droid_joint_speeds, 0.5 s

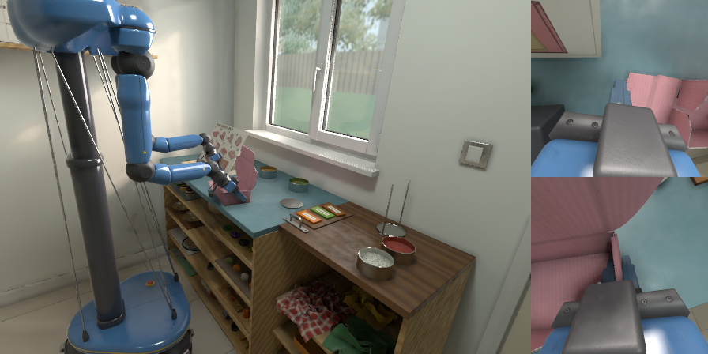R joints -17 -9 95 -24 -47 30, 512 -149 850, 68 -9 -72, -7 -100 7, 15. L joints 6 3 91 12 -72 -9, 542 218 860, 40 -16 -90, -7 -99 14, 0. Torso joints 772. Base. Camera -41 -1307 1416, 48 81 -33, 87 -49 5

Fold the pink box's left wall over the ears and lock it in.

[0.21, -0.06, 0.05, 0.52, 0.20, -0.30, 0.89, 0.01, 0.05, -0.15, 0.03, 0.08, -0.07, 1.00, 0.000, 0.000, 0.000, 0.000]
